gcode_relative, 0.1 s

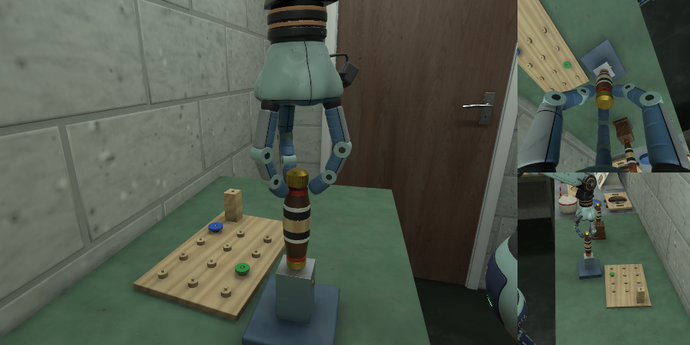R 299 329 1070, 0 -1 -100, -71 71 0, 30, tips 0 -22 147, 20 11 147, -20 11 147. Base. Camera 133 633 1190, 56 -77 -30, -82 -58 -2

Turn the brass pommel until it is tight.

G91 G1 X0.0 Y0.0 Z0.0 A-0.1 B0.0 C12.0 S29.5
